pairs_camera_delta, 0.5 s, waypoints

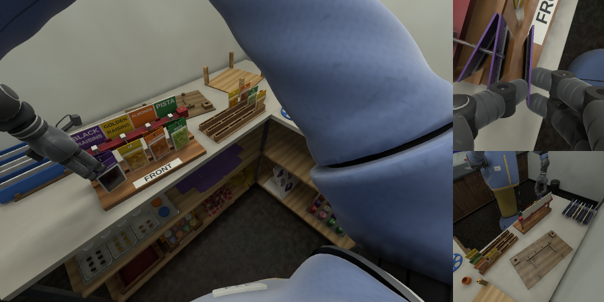R -399 54 558, 14 55 82, 83 40 -40, 0, tips 0 -11 176, 15 10 178, -15 9 178. Base. Camera 634, 0 -68 -73

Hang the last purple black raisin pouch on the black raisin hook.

position x=-4 y=-4 z=+3 rotation rx=+0.2 ry=-0.5 rz=+0.2 thumb thumb_x=+0 thumb_y=+7 thumb_z=-3 index index_x=+0 index_y=-6 index_z=-2 middle middle_x=+0 middle_y=-6 middle_z=-2 | base forward=+0 left=+0 turn_left=+0.0
